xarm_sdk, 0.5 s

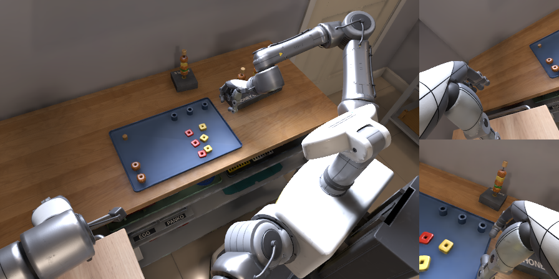R 534 -154 99, 8 33 -94, 97 -24 0, 20, tips 15 25 122, 17 76 124, 7 47 80, -11 44 71. L 360 504 324, 0 0 -100, -100 0 0, 104, tips 9 10 133, 25 -112 135, 6 -113 135, -11 -113 131. Camera 33 485 967, 39 -45 -80, -69 -72 6
right.set_servo_cartesian([533.7, -154.1, 98.9, -179.7, -19.7, 76.2])
right.set_gripper_position(166)
right.move_thumb(15.5, 25.0, 122.2)
right.move_index(17.1, 75.9, 123.7)
right.move_middle(7.1, 46.9, 79.6)
right.move_ring(-10.6, 43.6, 71.1)
left.set_servo_cartesian([359.7, 504.4, 323.8, 179.9, 0.0, -90.0])
left.set_gripper_position(850)
left.move_thumb(8.8, 10.0, 133.1)
left.move_index(24.9, -112.5, 134.8)
left.move_middle(6.5, -112.6, 135.3)
left.move_ring(-11.3, -113.3, 131.3)

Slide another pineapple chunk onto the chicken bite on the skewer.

right.set_servo_cartesian([557.6, -82.9, 55.4, -180.2, -19.8, 76.0])
right.set_gripper_position(167)
right.move_thumb(16.1, 24.6, 122.2)
right.move_index(16.9, 75.9, 123.7)
right.move_middle(7.1, 47.2, 79.4)
right.move_ring(-10.6, 43.4, 70.6)
left.set_servo_cartesian([359.8, 505.2, 323.6, 179.8, -0.1, -90.0])
